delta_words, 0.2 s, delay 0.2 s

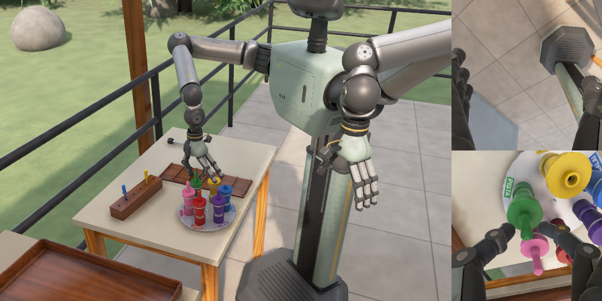R -103 824 1245, 0 100 -9, 87 -5 -50, 26, tips 0 -23 145, 23 99 132, 0 21 146, -23 98 133. L 289 537 770, 0 100 0, -50 0 86, 126, tips 0 76 145, 23 -74 147, 0 -74 147, -23 -74 147. Base. Camera 974, 1 50 87, 100 -1 0

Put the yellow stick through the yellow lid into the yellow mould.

R left 4 up 20 away 1 open 1t500499500i500503497m500501500r500504497 L right 0 B500500500
